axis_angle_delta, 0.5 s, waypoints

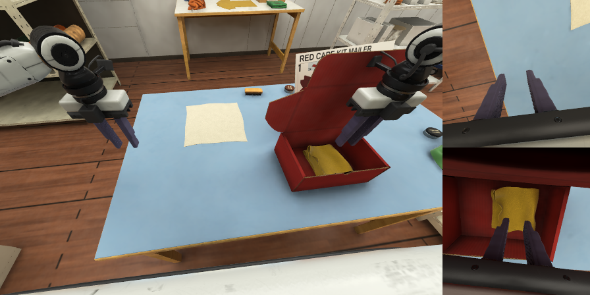R 422 -412 121, 0 -1 -100, -3 -100 1, 28. L 486 248 112, 0 0 -100, -6 -100 0, 40. Base. Head -6 52. Camera 145 -7 488, 62 -6 -78, -10 -100 0

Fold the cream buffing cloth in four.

right position: -1.9 18.4 4.0; rotation: 0.01 0.01 -1.00 25.7; gripper: 3.1
left position: 0.0 0.0 0.0
base: 0.0 0.0 0.0
